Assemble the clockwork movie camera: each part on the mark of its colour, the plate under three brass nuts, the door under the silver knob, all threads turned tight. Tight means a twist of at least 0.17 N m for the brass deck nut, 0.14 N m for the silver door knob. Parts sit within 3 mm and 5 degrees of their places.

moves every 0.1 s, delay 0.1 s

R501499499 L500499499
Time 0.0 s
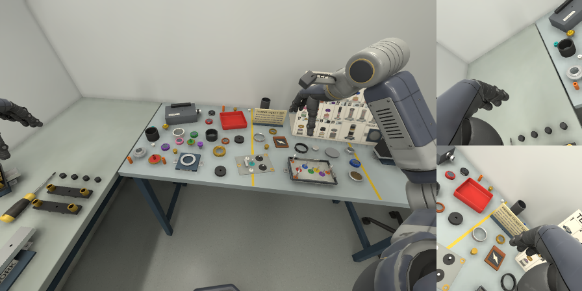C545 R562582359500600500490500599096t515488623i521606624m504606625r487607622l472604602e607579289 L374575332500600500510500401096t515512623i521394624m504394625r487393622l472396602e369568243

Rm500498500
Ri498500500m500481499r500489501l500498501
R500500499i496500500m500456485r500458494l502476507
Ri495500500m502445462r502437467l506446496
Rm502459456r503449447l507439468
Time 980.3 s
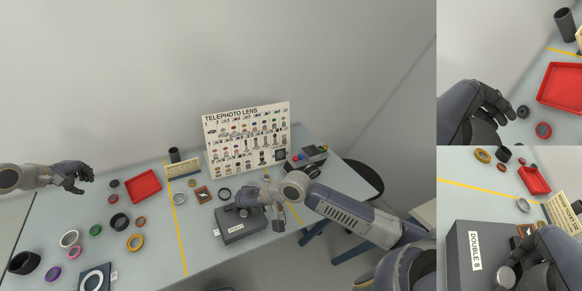C545 R520653317500600500405500530016t515525624i516568625m507545564r490543557l478542552e610598268 L387627331500600500494500400031t515476624i521431625m504430625r488430622l472428610e372581228

Rt486503500i513497500r500500502
Rt485508500i515493500m500500502l501500502
Rt490509500i509492500r500500502
Rt499511500i501490499m500500502
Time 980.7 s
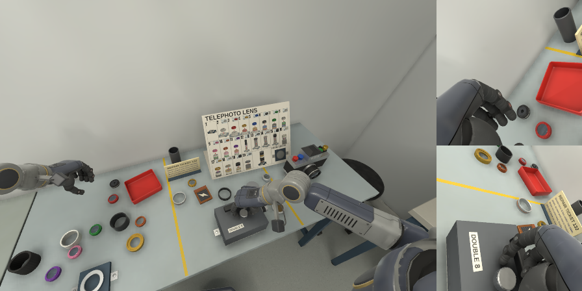C545 R520653317500600500405500530012t500528624i531565625m507545567r490542560l479541554e610598269 L387627331500600500494500400031t515476624i521431625m504430625r488430622l472428610e372581228

Rt508513499i494487497
Rt512514498i492486496
Rt513509499i494491497l500500501
Ri494491497
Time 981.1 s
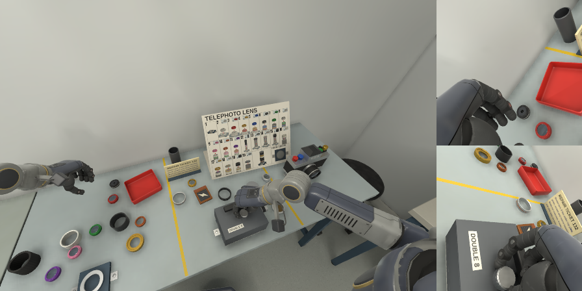C545 R520653318500600500405500531003t500534624i530558625m507545569r490542561l479541555e610598269 L387627331500600500494500400031t515476624i521431625m504430625r488430622l472428610e372581228

Rt513508499i493491496r500500501
Rt514509498i493492496m500500501
Rt515510497i492491496
Rt515511496i492491495
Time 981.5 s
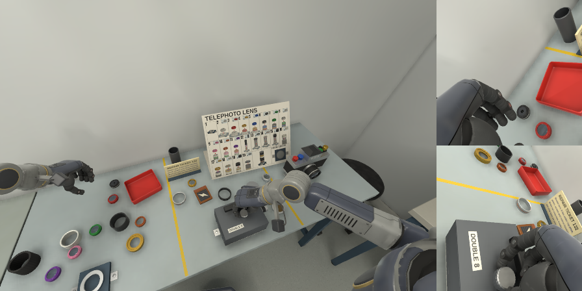C545 R520653317500600500405500530007t503531624i526561625m507545569r490542562l478541556e610598269 L387627331500600500494500400031t515476624i521431625m504430625r488430622l472428610e372581228

Rt515512496i493489496
Rt514514496i495488496
Rt513515496
Rt508499500i497503500
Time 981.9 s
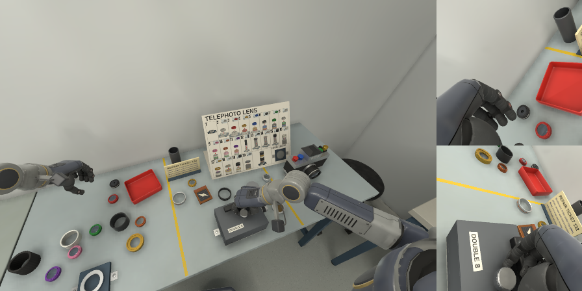C545 R520653317500600500405500530012t508527624i518564625m507545570r490542562l478541556e610598269 L387627331500600500494500400031t515476624i521431625m504430625r488430622l472428610e372581228

Rt507496500i497506500
Rt505496500i498506500
Rt496498500i504503500
Rt488502500i512499500
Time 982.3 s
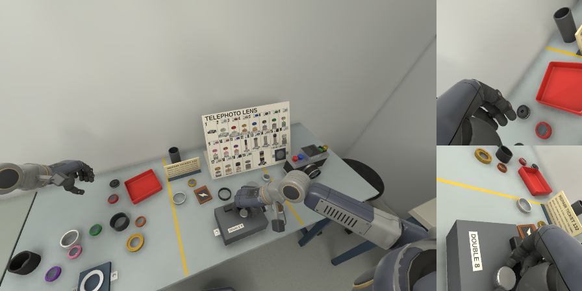C545 R520653317500600500405500530019t516523624i515569625m507545570r490542562l478541556e610598269 L387627331500600500494500400031t515476624i521431625m504430625r488430622l472428610e372581228

Rt483507500i517494500
Rt485509500i514492500
Rt494510499i505491499
Rt504512499i496489498
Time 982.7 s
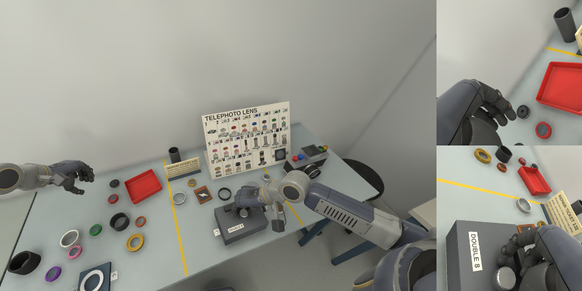C545 R520653317500600500405500530010t498529625i533563625m507545570r490542562l478541556e610598269 L387627331500600501494500400031t515476624i521431625m504430625r488430622l472428610e372581228

Rt511514498i492486496
Rt513509500i493490497
Rt513508500i494491497
Rt514508499
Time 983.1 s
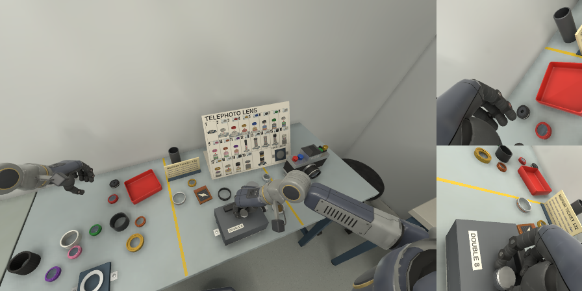C545 R520653317500600500405500530003t500533624i529559625m507545570r490542562l478541556e610598269 L387627331500600500494500400031t515476624i521431625m504430625r488430622l472428610e372581228

Rt514509498i494491496
Rt515509497i493491495
Rt516510497i492491496
Rt516511497i492491496
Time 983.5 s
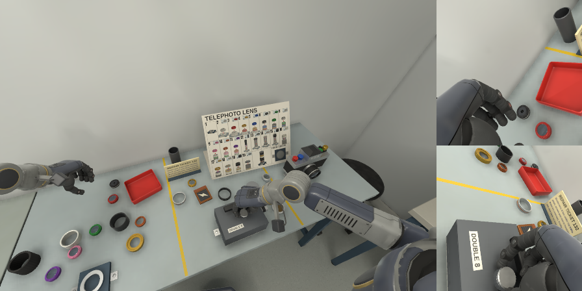C545 R520653317500600500405500530007t502531623i526561625m507545570r490542562l478541556e610598269 L387627331500600500494500400031t515476624i521431625m504430625r488430622l472428610e372581228

Rt517512497i493490496
hold
Rt513499500i495503500
Rt512497500i496506500
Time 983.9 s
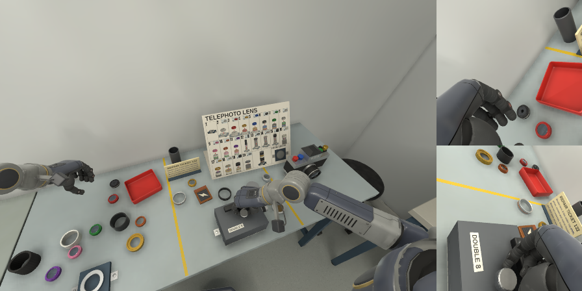C545 R520653317500600500404500530012t505527624i518563625m507545570r490542562l478541556e610598269 L387627331500600500494500400031t515476624i521431625m504430625r488430622l472428610e372581228

Rt510496500i498506500
Rt501498500i502504500
Rt491500500i509501500
Rt484504500i515496500
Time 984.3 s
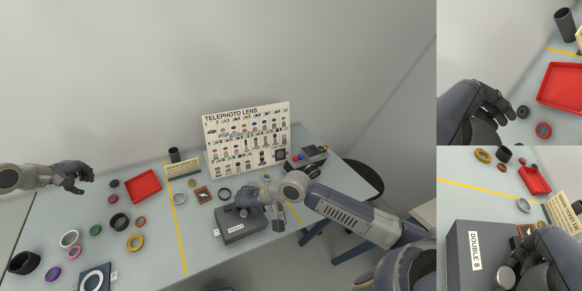C545 R520653317500600500405500530019t515523624i516570625m507545570r490542562l478541556e610598269 L387627331500600500494500400031t515476624i521431625m504430625r488430622l472428610e372581228

Rt483508500i515492500
Rt490509500i509491500
Rt501511500i500490499
Rt509514499i493487497
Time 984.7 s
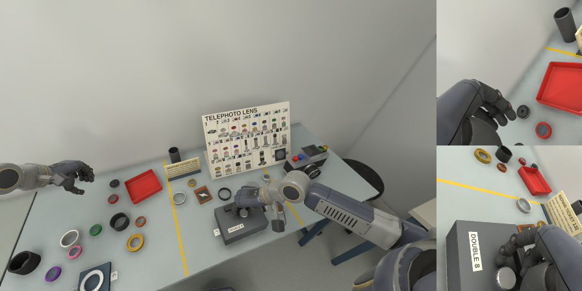C545 R520653317500600500405500530007t497531624i533562625m507545570r490542562l478541556e610598269 L387627331500600500494500400031t515476624i521431625m504430625r488430622l472428610e372581228

Rt512514498i492487496
Rt513509500i494491497
Rt513508499i494491496
Rt513508498i493492496
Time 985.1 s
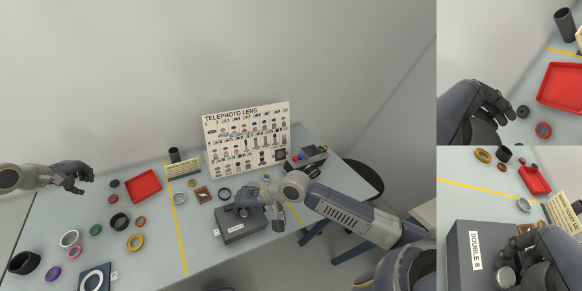C545 R520653317500600500405500530004t500533624i529559625m507545570r490542562l478541556e610598269 L387627331500600500494500400031t515476624i521431625m504430625r488430622l472428610e372581228

Rt514509498i492492496
Rt516510497i492491496
Rt517510497i493491496
Rt517511497i494490496
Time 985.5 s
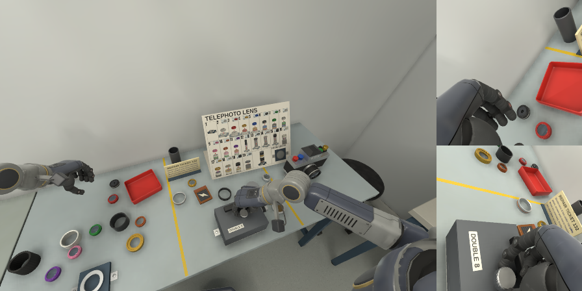C545 R520653317500600500405500530007t501531623i524562625m507545570r490542562l478541556e610598269 L387627331500600500494500400031t515476624i521431625m504430625r488430622l472428610e372581228

Rt516514496i495489496
hold
Rt511510498i498492498
Rt511502500i498501500
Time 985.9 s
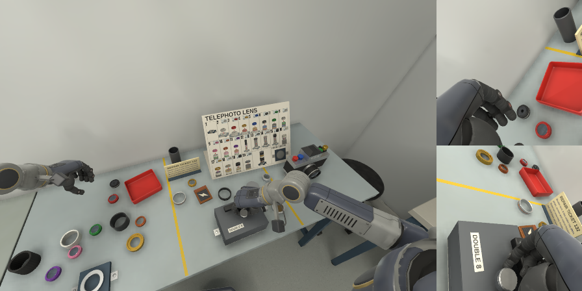C545 R520653317500600500404500529012t506527623i517564625m507545570r490542562l478541556e610598269 L387627331500600501494501400031t515476624i521431625m504430625r488430622l472428610e372581228

Rt511496500i498507500
Rt509497500
hold
Rt499499500i500502500
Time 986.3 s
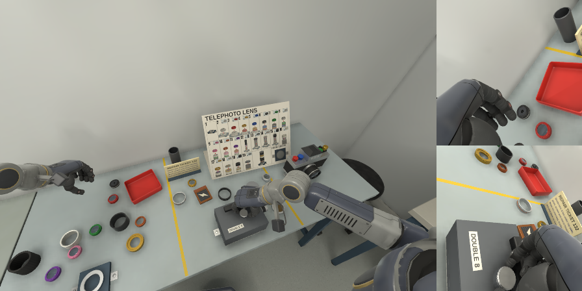C545 R520653317500600500405500530019t516523624i515570625m507545570r490542562l478541556e610598269 L387627331500600500494500400031t515476624i521431625m504430625r488430622l472428610e372581228

Ri501501500
Rt501500500i500499500
Rt500500501i500500501m500499502r500499501l500500501
Ri499501501m499499504r500500502l500500502
Rm499500502
R501501499t499498500i500504500m500500502r500500502
Rt499497500i500504500m500500502l500499501
Rt499496500i500504500
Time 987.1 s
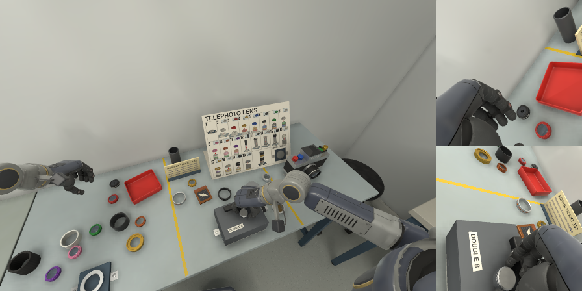C545 R520653317500600500405500530020t516523624i515571625m506544573r490542564l478541558e610598269 L387627331500600501494500400031t515476624i521431625m504430625r488430622l472428610e372581228

Ri500503500r500499501
Rt499497500l501499501
hold
R501502499r500499501
Rt499500500i499502501
R501500499t500505499i500497500m500500499
Rt501510499i501492499m500500497r500500497l500500498
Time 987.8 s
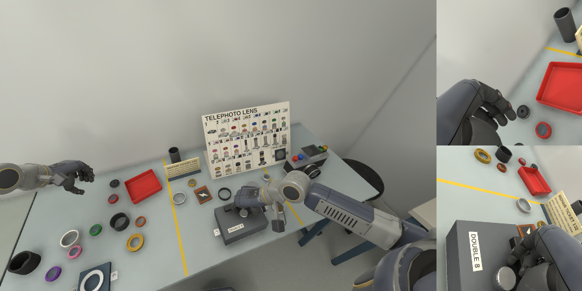C545 R520653317500600500405500530024t515520624i515574625m506544575r490540566l479539559e610598269 L387627331500600501494501400031t515476624i521431625m504430625r488430622l472428610e372581228

Rt501512498i501488498
Ri501490498m500500497l501500497
Rt501510498i501492498m500500497r500500497
Rm500500497l501501498
Rt500506499i500496499m500500497r500500497l500500498
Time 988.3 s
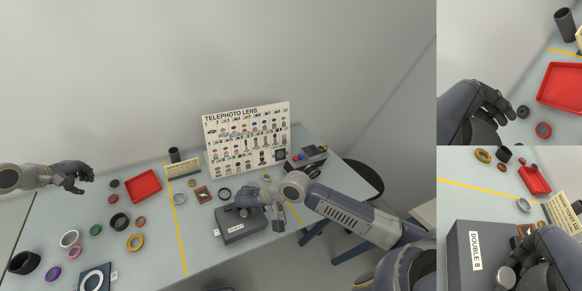C545 R520653317500600500405500530013t515527624i516567624m506544570r491540562l479539556e610598268 L387627331500600500494500400031t515476624i521431625m504430625r488430622l472428610e372581228

Rt500508499i500494499m500500497r500500497l500500498
R500501499t501510498i501492499m500500497l500500498
Rt501512497i501490498m500500497r500501497l500501498
Rm500500497l500501498
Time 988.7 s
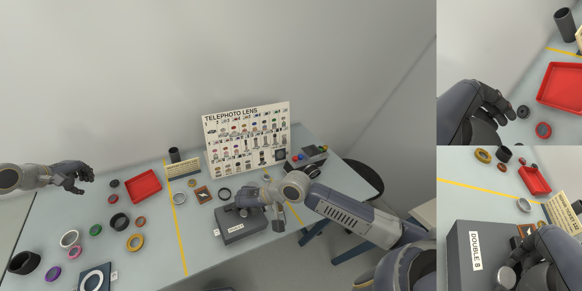C545 R520653317500600500405500530013t515527624i516567625m506544566r491540559l479540553e610598269 L387627331500600501494500400031t515476624i521431625m504430625r488430622l472428610e372581228

Ri501490497m500501498r499501498
Rm500501498r499501499l500501499
Rl500501499
hold
Rr500502499
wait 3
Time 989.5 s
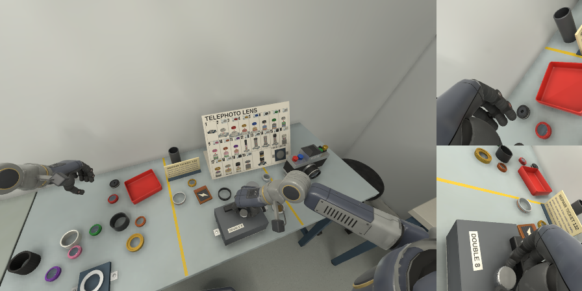C545 R520653317500600500405500530014t515527624i515566624m506545563r490543556l478542551e610598269 L387627331500600500494500400031t515476624i521431625m504430625r488430622l472428610e372581228

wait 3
R501502499500503500500
R501502499500509500500
R500501499500513500500
R501501499500515500500
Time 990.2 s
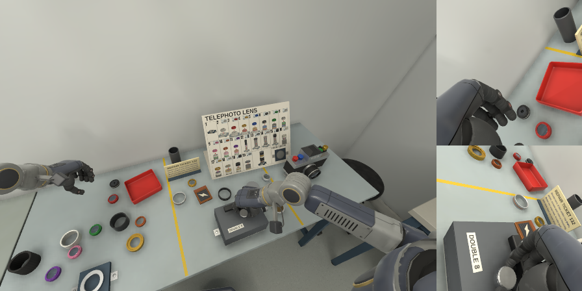C545 R520653317500600500408500538013t514527624i515566624m506545563r490543556l478542551e610599267 L387627331500600500494500400031t515476624i521431625m504430625r488430622l472428610e372581228

R501501500501516500500
R501501500501516500500t505512498i501490498
R501501500500514500500
R501502500500510500500t507513498
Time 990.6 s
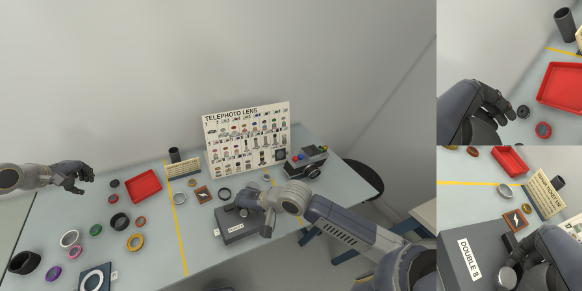C545 R520653317500600500420500560013t511527624i516566625m506545563r490543556l478542551e607606261 L387627331500600501494501400031t515476624i521431625m504430625r488430622l472428610e372581228

R502502500500507500500
R502502500500506500500
R501500499500500500500t509513497
R501500499
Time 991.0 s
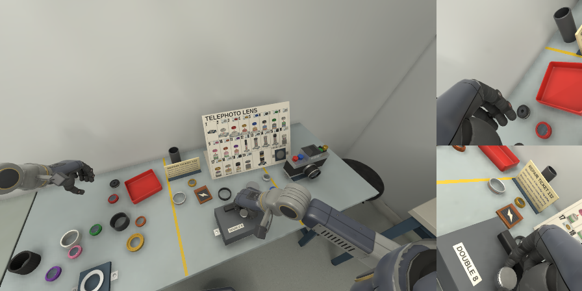C545 R520653317500600500423501564013t511528624i516566625m506545563r490543556l478542551e606608259 L387628331500600500494500400031t515476624i521431625m504430625r488430622l472428610e372581228

hold
hold
hold
R501500499500500500500t505511497i500491498
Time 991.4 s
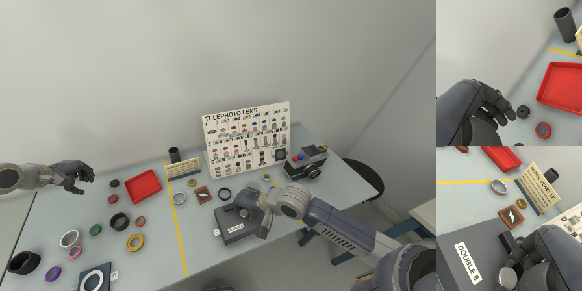C545 R520653317500600499422500563012t518529624i516566625m506545563r490543556l478542551e606607259 L387627331500600501494501400031t515476624i521431625m504430625r488430622l472428610e372581228

Rt499504499i500496499
Rt495498500i501500500
Rt496497500i501502500
Rt496496500i500503500
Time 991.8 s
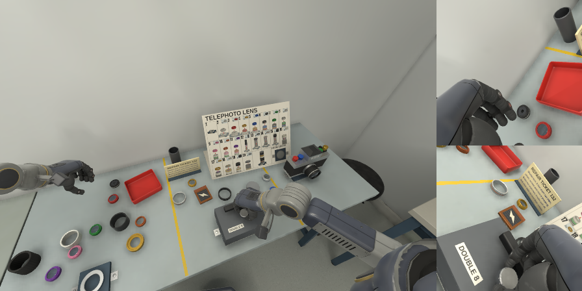C545 R520653317500600499422500563014t516527624i516567625m506545563r490543556l478542551e606607259 L387627331500600500494500400031t515476624i521431625m504430625r488430622l472428610e372581228

Rt498496500i500504500
Rt499493500i499507500m500499504r500499502l500499502
Rt500495500i499508500m500499506r500498506l500498505
Ri499508500m500500506r500499504l500499504
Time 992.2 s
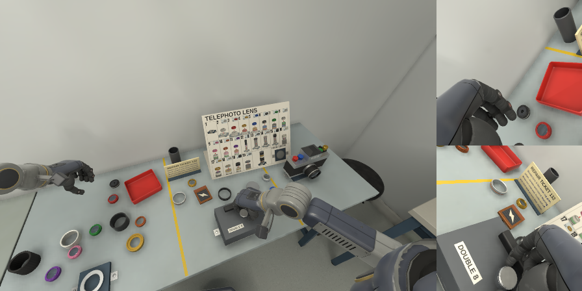C545 R520653317500600499422501563022t514520624i516571625m506544566r490542558l478540553e606607259 L387627331500600500494500400031t515476624i521431625m504430625r488430622l472428610e372581228

Rt501499500i499508501m500500506r500497504
Ri499508501m500500505r500498504l500500502
Ri499509501m500500504
hold
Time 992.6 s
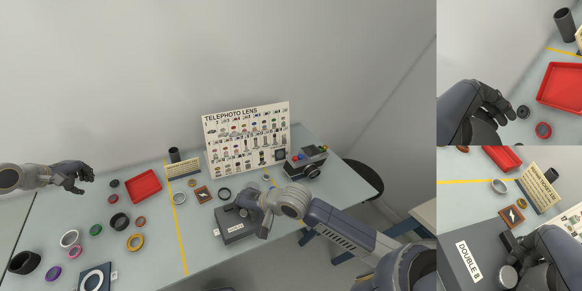C545 R520653317500600499422501563024t515520624i516573625m506544573r490539564l478540557e606607259 L387627331500600501494501400031t515476624i521431625m504430625r488430622l472428610e372581228

Ri498509500r500501502l501500502
Ri498510500m500500501
R499500501
R499499501l500500501
Ri498511501l500499501
hold
R499499501
Ri499511500
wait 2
R499499502
R499499503500499500500
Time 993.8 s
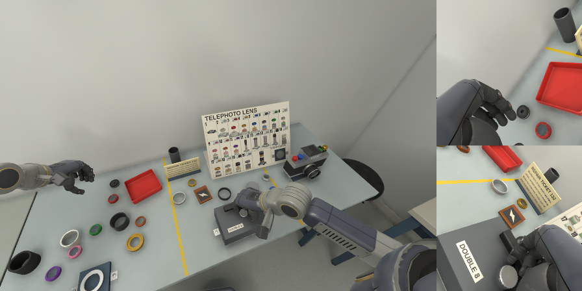C545 R520653317500600499422501563025t515520624i515575626m506544574r490540566l478539559e606607260 L387627331500600501494501400031t515476624i521431625m504430625r488430622l472428610e372581229

R500500499500500500500i498512499
hold
hold
hold
